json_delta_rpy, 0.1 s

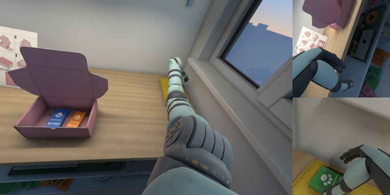R 245 -889 864, 19 -40 -90, -87 -49 4, 74, tips 13 -4 104, 18 82 105, 3 82 105. L 559 329 957, 24 6 -97, -28 96 -1, 27, tips 12 -20 105, 18 -60 105, 4 -60 105. Base. Head -59 37. Camera 138 -76 1316, 29 -69 -66, -84 -51 17

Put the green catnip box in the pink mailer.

{"right": {"position": {"x": 2.4, "y": 1.2, "z": -5.3}, "rotation": {"roll": 0.0, "pitch": 0.0, "yaw": 0.4}}, "left": {"grip": 0.35}}
